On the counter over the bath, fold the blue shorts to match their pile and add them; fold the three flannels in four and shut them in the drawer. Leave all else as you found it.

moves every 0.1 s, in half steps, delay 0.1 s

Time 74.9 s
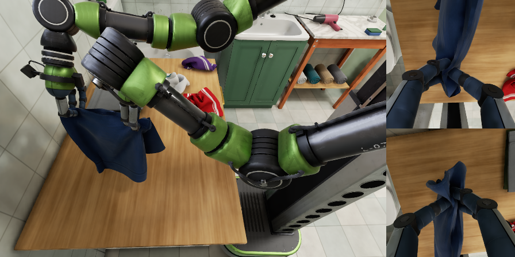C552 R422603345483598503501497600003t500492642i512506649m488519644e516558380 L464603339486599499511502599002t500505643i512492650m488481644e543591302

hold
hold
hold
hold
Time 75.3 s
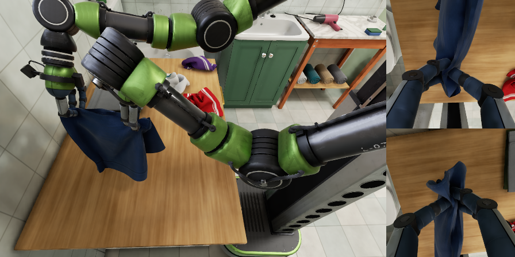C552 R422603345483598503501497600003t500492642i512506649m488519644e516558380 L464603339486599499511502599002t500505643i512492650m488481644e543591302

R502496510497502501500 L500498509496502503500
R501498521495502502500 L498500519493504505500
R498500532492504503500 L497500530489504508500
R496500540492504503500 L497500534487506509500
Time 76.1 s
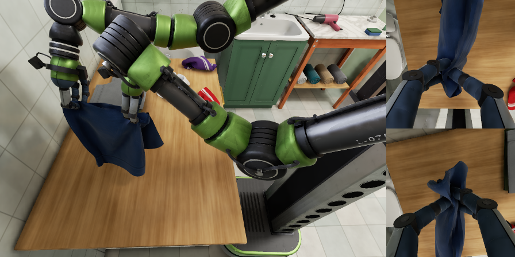C552 R420603354481598498505504600003t500492642i512506649m488519644e517562386 L463604346479597490515513598002t500505643i512491650m488481644e542590308

R497502552487510505500 L495502538480510515500
R495498551487510505500 L493502537478512514500
R497498552487512505500t500516492 L494502535475514515500
R498498550486512506500 L493502532474514512500
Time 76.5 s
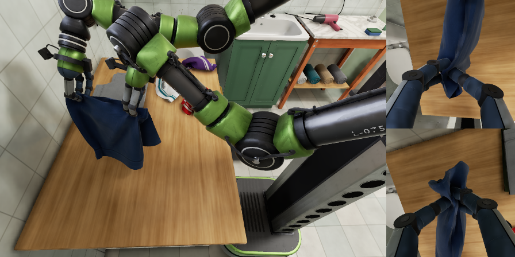C552 R419604362478597491510511599003t500492642i512506649m488519644e519566392 L461605352471593480519527595002t500505643i512491650m488481644e543589313

R499498548484514506500 L495502529472514513500
R499498548483516507500 L494500526472516513500
R500496547483518507500m500496499 L493500523471518515500t500481490
R502498547482518509500 L492500521471518515500
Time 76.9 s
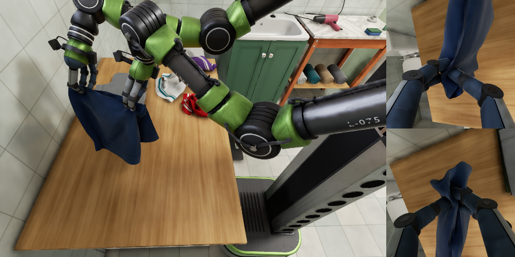C552 R418604371474595485518520596003t500492642i512506649m488519644e522570397 L459606357462587468524543587001t500505643i512491650m488481644e544587319

R503496544482518509500 L493502519471518515500
R505496545484520510500 L492500516472520517500i500528485m500503499
R506494543484520510500 L491500514472520517500
R507494541484522510500t500516492 L491500509473522518500
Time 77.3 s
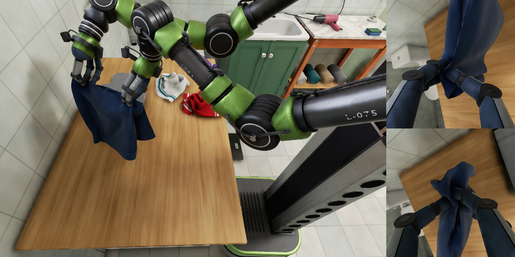C552 R418604379467592478527531591003t500493642i512506649m488519644e526576402 L457606360450576458528559575000t500502642i512490650m488481644e545586324

R509496536484524510500 L491500505473524518500
R511496532485526513500 L492500498476526517500
R516494527485528513500 L491500491478528518500
R517494524488530512500 L492498485481530517500
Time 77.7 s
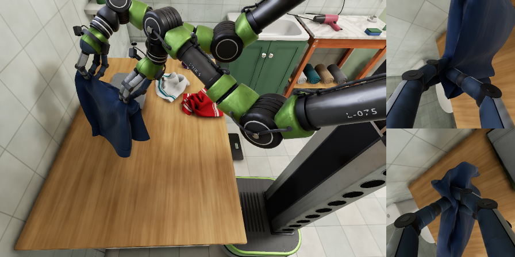C552 R419604386458587475537541583003t500493642i512506649m488519644e533582405 L454606362437563455531573561000t500502642i512490650m488481644e549587325

R520494518488532512500 L489498481483532516500
R522494515489532510500 L488496479486532515500
R524494514490532511500 L487498476487532514500
R524492514490532511500 L486496478487530514500
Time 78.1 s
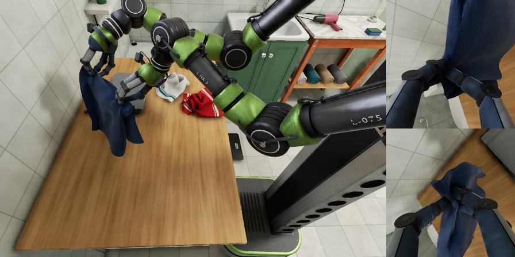C552 R421603390448582477548550572002t500493642i512506649m488519644e542590405 L452606360423552462533582547000t500501642i512490651m488481644e553592322

R525494512491532509500 L484496479489530513500
R526494510491532509500 L485496480489530513500
R526494510494532508500 L485496481492530512500
R527494509494530508500 L486496482493528510500
